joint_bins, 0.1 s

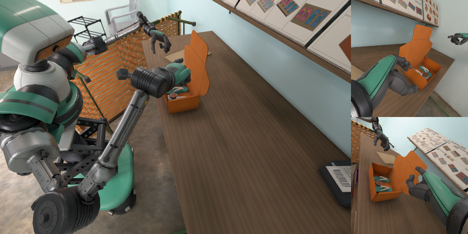R joints 87 61 -42 108 100 -63 -11, 569 -154 1023, 24 30 -92, 55 74 39, 0, tips 39 83 86, 27 143 97, 5 40 64, -10 37 58, -21 38 54. L joints 64 66 -28 87 129 -70 0, 569 265 963, -22 -78 -59, -91 38 -16, 52, tips 15 -14 124, 24 -80 125, 6 -81 125, -10 -40 66, -21 -39 59. Torso joints 123. Base. Camera 477 -595 1369, 12 65 -75, 97 -23 -4

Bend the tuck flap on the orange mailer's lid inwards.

138 114 119 125 106 126 151 1 128 128 128 128 128 128 128 128 128 128 128 128 128 128 128 125 123 129 124 131 141 137 126 128 128 128 128 129 128 128 129 128 128 128 128 128 128 128 129 128 128 128
